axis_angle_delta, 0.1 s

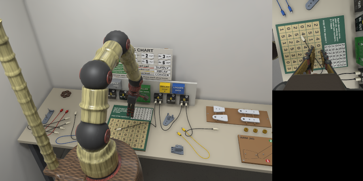R 586 42 104, 0 17 -99, 100 0 0, 21. Base. Camera -543 -373 1264, 74 24 -63, 27 -96 -5

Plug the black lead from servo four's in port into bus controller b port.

position: -2.0 1.4 -0.2; rotation: -0.01 0.01 1.00 9.4
base: 0.0 0.0 0.0
